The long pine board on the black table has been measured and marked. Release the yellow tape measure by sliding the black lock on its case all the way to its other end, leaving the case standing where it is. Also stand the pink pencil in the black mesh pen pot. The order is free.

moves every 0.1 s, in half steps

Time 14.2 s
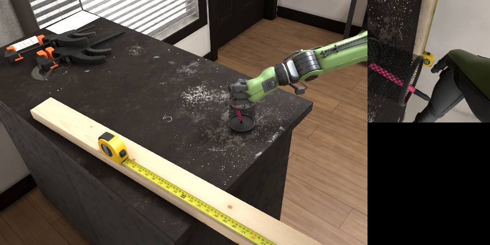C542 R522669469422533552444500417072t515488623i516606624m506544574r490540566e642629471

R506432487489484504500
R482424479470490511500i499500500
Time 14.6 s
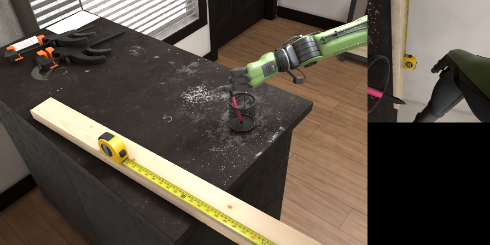C542 R520656466417536542450484415072t515488623i515606624m506544574r490540566e640624479

R429456469442512515500t500509501i500496501
R426466472442514515500t500517502i500488502
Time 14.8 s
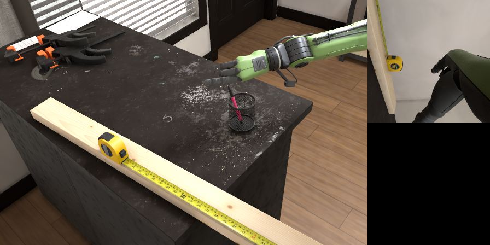C542 R511650462416541536448458426070t515489623i515605624m506544574r490540566e635629474

R424470473442512515500
R419476472441510513500t500505500i500488500
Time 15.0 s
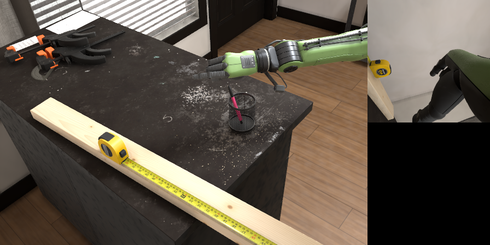C542 R504647459415543532448444436056t515499625i515598625m506544574r490540566e628634467

R412478469440510511500t500503500i500496500
R404482465440508510500i500496500
